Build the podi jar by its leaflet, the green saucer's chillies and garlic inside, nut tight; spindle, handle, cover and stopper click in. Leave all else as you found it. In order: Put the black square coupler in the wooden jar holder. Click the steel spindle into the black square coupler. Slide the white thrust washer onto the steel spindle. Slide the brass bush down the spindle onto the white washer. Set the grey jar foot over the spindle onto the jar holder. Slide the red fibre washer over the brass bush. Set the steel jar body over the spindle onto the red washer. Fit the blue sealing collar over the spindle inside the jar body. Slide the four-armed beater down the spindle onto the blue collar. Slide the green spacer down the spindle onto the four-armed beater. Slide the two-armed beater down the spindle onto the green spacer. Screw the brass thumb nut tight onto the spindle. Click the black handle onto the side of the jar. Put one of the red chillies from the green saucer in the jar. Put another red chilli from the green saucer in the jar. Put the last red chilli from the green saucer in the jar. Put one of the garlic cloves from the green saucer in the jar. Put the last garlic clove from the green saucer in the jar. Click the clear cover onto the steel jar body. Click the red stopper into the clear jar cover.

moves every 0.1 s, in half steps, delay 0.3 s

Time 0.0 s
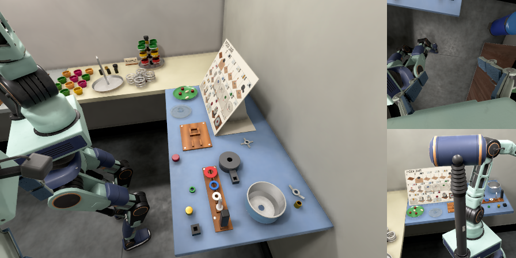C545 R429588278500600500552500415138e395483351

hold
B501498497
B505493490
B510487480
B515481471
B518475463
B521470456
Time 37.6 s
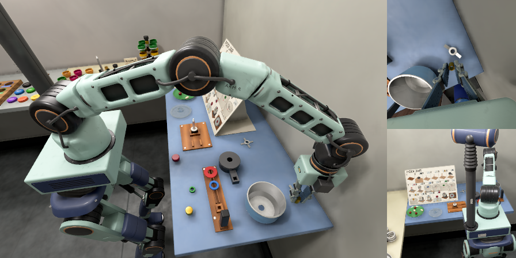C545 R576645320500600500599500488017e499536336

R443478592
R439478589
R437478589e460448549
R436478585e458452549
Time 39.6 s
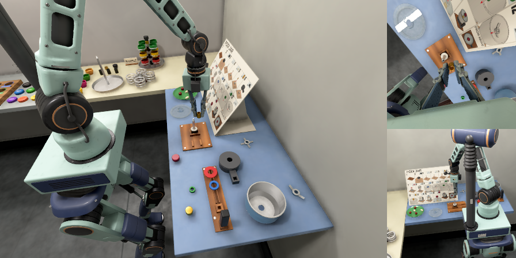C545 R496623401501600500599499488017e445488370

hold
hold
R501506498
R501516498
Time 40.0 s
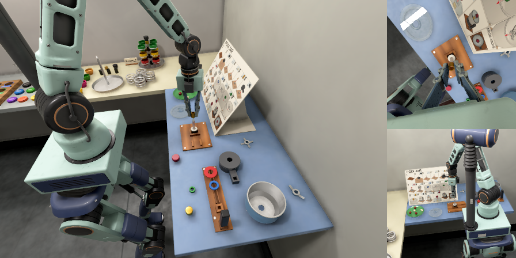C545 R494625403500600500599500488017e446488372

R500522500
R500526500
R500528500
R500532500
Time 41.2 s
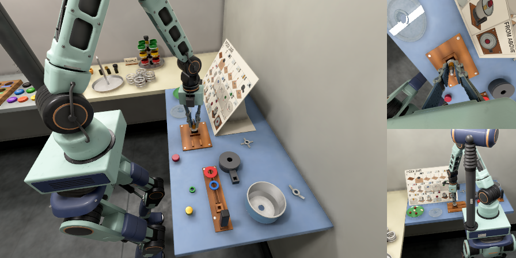C545 R494643403500600500599500488017e456496379

R500500500
hold
hold
hold
R500488500
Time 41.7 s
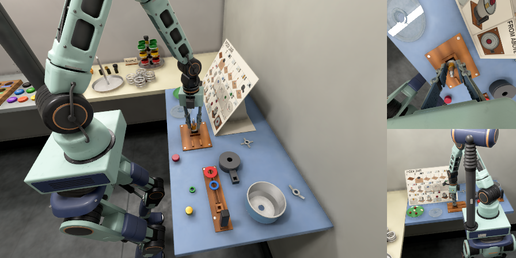C545 R494644403500600500599500488028e457497380

R500474500
R500454500
R498436499e459468477
R500426500e454466471
R501430496e461472469
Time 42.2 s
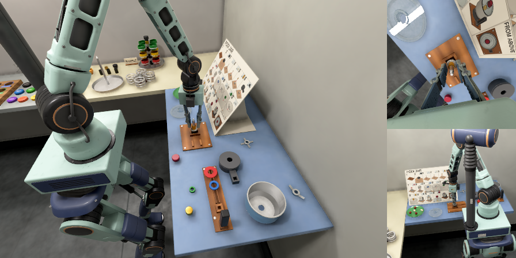C545 R494640403500600500599500488028e453494377

R513452483499504502500
R528472466499506502540
R543496445500508500540
R553514431500510500540
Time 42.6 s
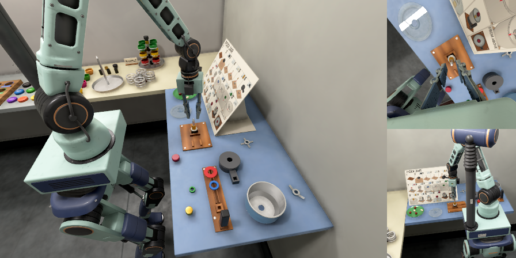C545 R494626403501600500599499488028e446488372

R560524423500512500540
R565528418500514500540
R563528419500514500540
R560530421498512499529
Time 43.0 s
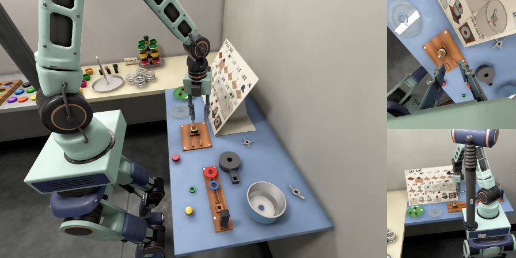C545 R504625390500600500598500481054e452489367

R563530419498512499500
R562532423501512498500
R550534435501512498500
R538536448499510498500e541530492
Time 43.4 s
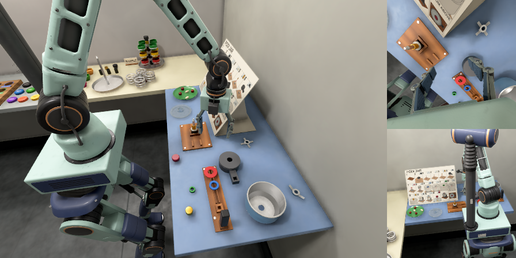C545 R516630374499600500596501472103e461493364

R525532469
R512524487
R503512497
hold
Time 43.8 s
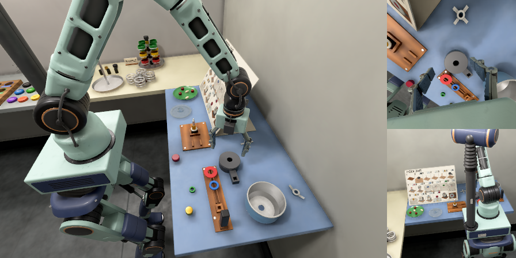C545 R528639358500600500593501463104e473501359

R500500500500502500500
hold
R500500500500500500500
hold
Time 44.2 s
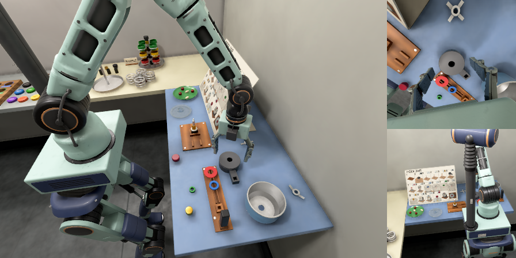C545 R529641358500600500593500463104e474502359

R500506500
R501514498
R501526498
R499534498
R498534499
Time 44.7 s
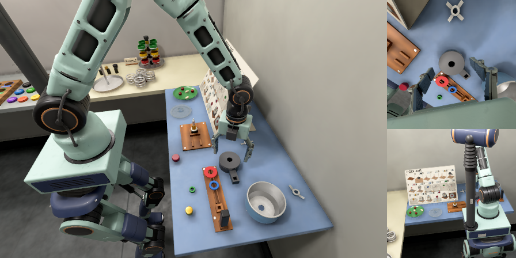C545 R529642357500600500593500463104e475502359

R500528500
R500520500
R500512500
R500506500
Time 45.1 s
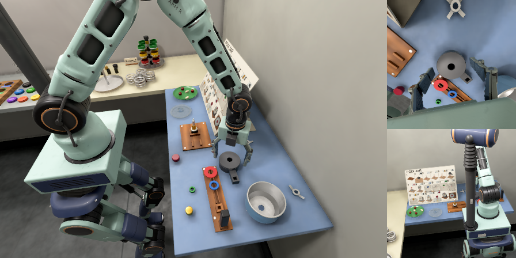C545 R529648357500600500593500463104e478506359

R500502500
hold
R500500500500500500471
R500500500
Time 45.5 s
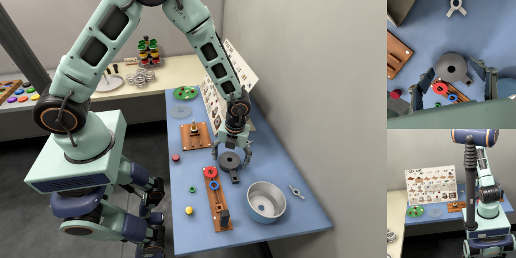C545 R529651357500600500593500463104e480508359

hold
hold
hold
hold
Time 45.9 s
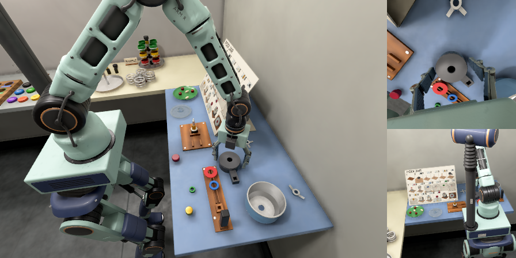C545 R529651357500600500593500463088e480508359

hold
hold
R500488500
R498472501
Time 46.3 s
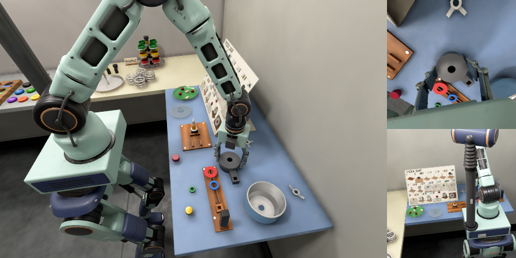C545 R529651357500600500593500463082e480508359

R492450508500500500504
R484432521
R470424542
R456430559
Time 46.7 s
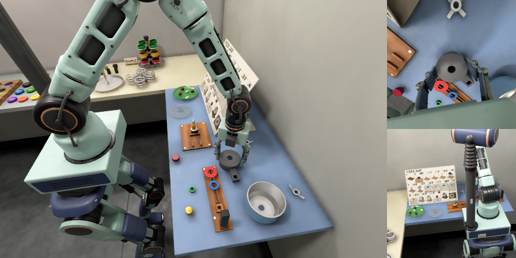C545 R528647357500600500593500463082e479506359

R446442571
R440456579
R436466585
R434474584e445480527
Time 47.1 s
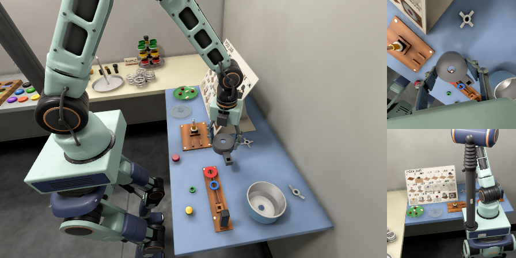C545 R519630370501600500593500463082e462493363

R434476584
R436478585
R443488576
R452500564
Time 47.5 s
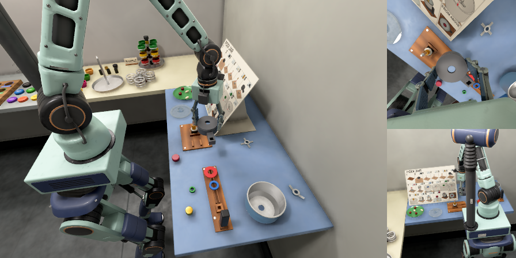C545 R505623388500600500593500463082e449488368

R468510541
R484516521
R496512507
hold
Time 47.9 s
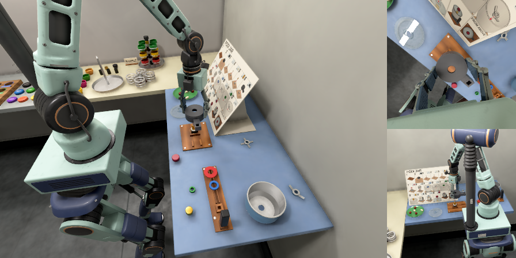C545 R494623402500600499593500463082e444487372

hold
hold
R500510500
R500520500
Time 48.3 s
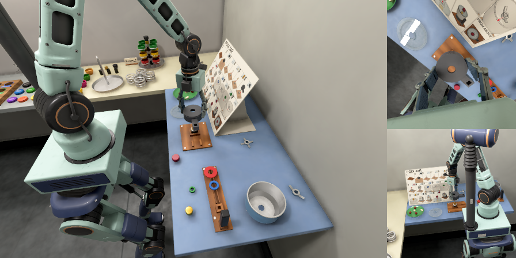C545 R494624403500600500593500463082e444488373

R500528500
R500530500
R501536498
R500540500
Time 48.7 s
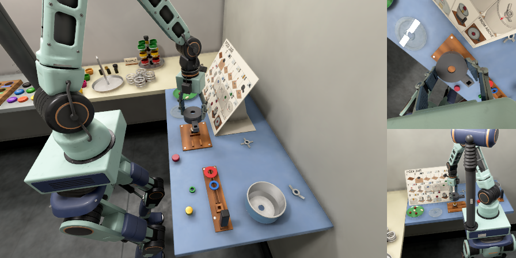C545 R494628403500600500593500463082e447490375

R500534500
R500528500
R500534500
R500542500
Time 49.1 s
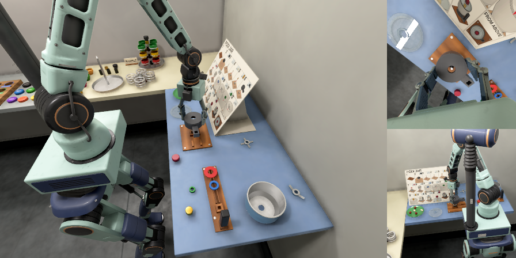C545 R494636403500600500593500463082e451493378

R500542500
R500538500
R500528500
R500518500500500500512
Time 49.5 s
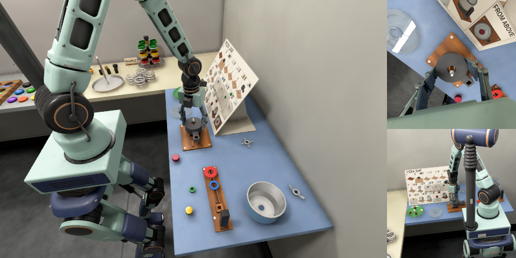C545 R494645403500600500593500463082e457498382

R500508500
hold
hold
hold
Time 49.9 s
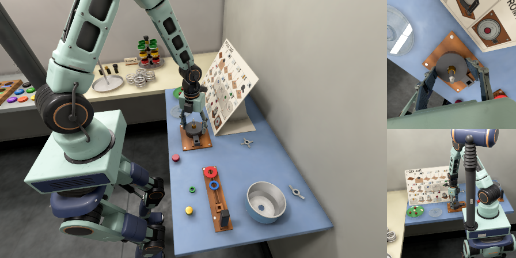C545 R494649403500600500593500463093e460501384

hold
R500490500
R500476500
R500456500
R500436500e456464480
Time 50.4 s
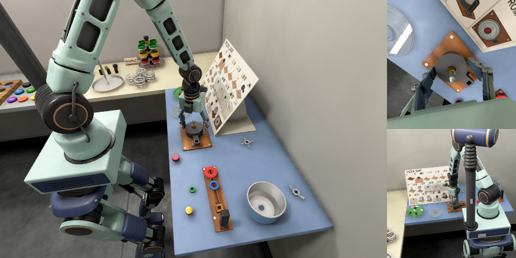C545 R494649403500600500593500463094e459500383

R500418500
R500412500
R501424496
R503442490500496500477
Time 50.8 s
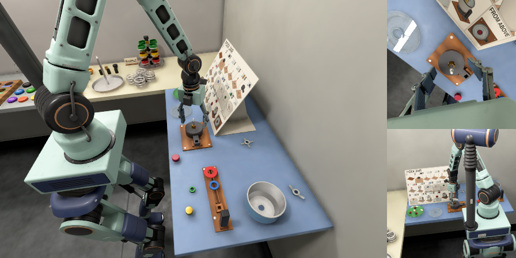C545 R494635403500600500593500463094e450493378

R508468469500492500500
R517492444500486500500
R522512425499482502500
R525524413498478501500
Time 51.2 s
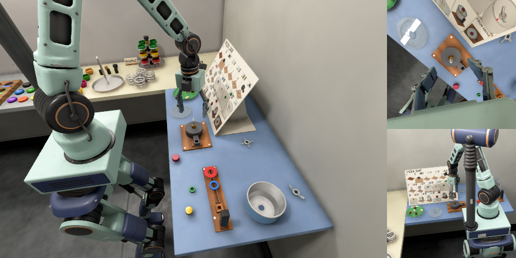C545 R494622400500600500594500466087e443487370

R527530406498476499500
R527532404500474500500
R527532404500474500500
R527530406499476498500
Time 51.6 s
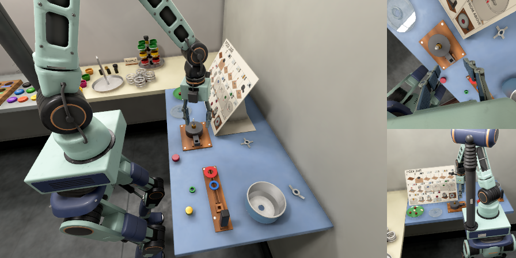C545 R500626382500600500598500481071e449487364

R525532405499476498500
R524536409498476499500
R522538423498478499500e543522472
R517536444498484499500
